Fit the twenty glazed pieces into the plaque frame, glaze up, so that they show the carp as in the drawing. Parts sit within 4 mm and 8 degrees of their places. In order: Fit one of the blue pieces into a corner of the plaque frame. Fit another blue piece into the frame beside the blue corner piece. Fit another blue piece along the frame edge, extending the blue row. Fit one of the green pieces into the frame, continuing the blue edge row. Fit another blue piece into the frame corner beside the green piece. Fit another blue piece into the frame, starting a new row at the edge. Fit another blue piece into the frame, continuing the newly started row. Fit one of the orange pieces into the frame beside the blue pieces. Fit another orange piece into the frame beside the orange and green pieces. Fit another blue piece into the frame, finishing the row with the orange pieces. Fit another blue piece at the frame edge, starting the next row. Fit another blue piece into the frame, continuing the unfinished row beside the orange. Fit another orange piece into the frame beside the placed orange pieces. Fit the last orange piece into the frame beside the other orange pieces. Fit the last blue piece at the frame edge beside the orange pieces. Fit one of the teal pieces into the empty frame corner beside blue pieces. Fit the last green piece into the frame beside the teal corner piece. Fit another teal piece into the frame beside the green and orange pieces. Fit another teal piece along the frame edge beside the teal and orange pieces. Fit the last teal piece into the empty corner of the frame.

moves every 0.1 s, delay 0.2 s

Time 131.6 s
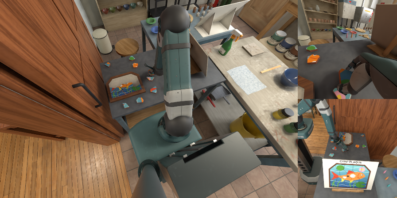C564 R501693402454588513546512588031t514515624i515576625m506544568e518561345

R456500470496489500500
R458501471496489500500t501504500
R465502476497491499500
R474503483498493500500
R485502491498496500500
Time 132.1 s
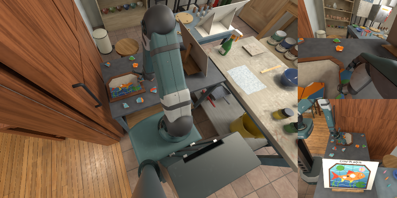C564 R479694386454589497529518594031t514515624i515576625m506544568e505558339

R494501497499499500500
hold
hold
hold
hold
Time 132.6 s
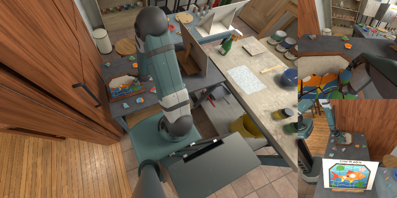C564 R472695381455589492522520595031t515515624i515576625m506544568e501558338

R501502500500501501500
R501505499500502501500
R501507499
R500506500
R500505500
R501504499
